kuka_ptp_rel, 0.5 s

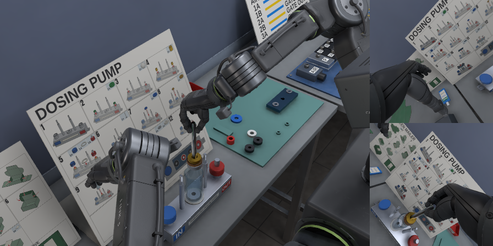R joints 133 20 -104 112 90 -68 81, 449 36 290, 4 1 -100, 97 24 4, 3, tips 13 32 104, 20 47 105, 4 48 105, -8 36 47, -18 35 43. L joints 161 69 -133 124 94 -74 51, 438 279 302, 0 0 -100, -100 0 0, 81, tips 13 10 103, 18 -89 104, 3 -90 105, -11 -90 102, -24 -88 86. Torso joints 692. Base. Camera -7 587 934, 50 -56 -66, -76 -65 -2

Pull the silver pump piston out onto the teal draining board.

R: PTP_REL {A1 4.23, A2 9.14, A3 -5.95, A4 -2.60, A5 3.42, A6 0.44, A7 -8.80}
R: GRIP(0.0)
L: PTP_REL {A1 -0.07, A2 -0.04, A3 -0.02, A4 -0.04, A5 -0.03, A6 0.07, A7 0.00}
